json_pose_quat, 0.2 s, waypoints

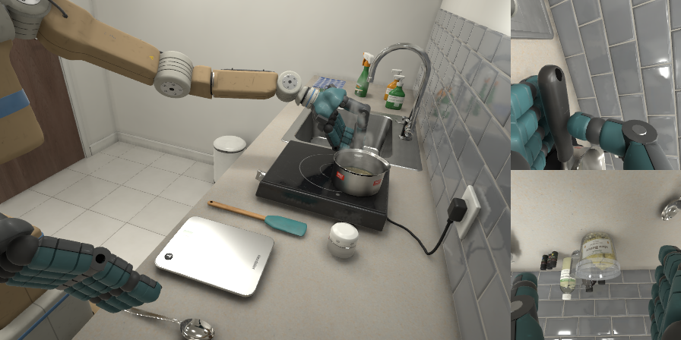R 570 -199 194, 69 1 -73, 1 100 2, 156, tips 0 -96 181, 43 93 184, 14 93 184, -14 93 184, -43 93 184. L 819 620 176, 94 8 -32, 33 -22 92, 29, tips 0 -20 156, 43 -74 184, 14 -74 184, -14 -74 184, -43 -74 184. Camera 788 -281 523, -28 81 -52, 93 36 6
{"right": {"position": [0.570, -0.199, 0.194], "rotation": [0.369, 0.011, 0.929, 0.008], "gripper": 0.156, "thumb": [0.000, -0.096, 0.181], "index": [0.043, 0.093, 0.184], "middle": [0.014, 0.093, 0.184], "ring": [-0.014, 0.093, 0.184], "little": [-0.043, 0.093, 0.184]}, "left": {"position": [0.819, 0.620, 0.176], "rotation": [0.338, 0.621, 0.525, 0.473], "gripper": 0.029, "thumb": [0.000, -0.020, 0.156], "index": [0.043, -0.074, 0.184], "middle": [0.014, -0.074, 0.184], "ring": [-0.014, -0.074, 0.184], "little": [-0.043, -0.074, 0.184]}}

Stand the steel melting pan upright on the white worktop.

{"left": {"position": [0.817, 0.619, 0.177]}}
